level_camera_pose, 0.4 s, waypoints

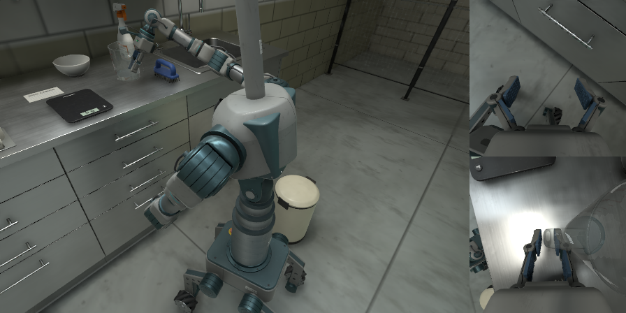R -418 450 1131, -46 84 -30, -59 -4 81, 22. L -211 970 854, -63 77 7, 10 -1 99, 96. Base. Camera 1441, 3 63 77, 100 -5 0
R396613533454584470441496581022 L447742463437577507510499599096 B500500500

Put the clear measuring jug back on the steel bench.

R407592539451583473443493582022
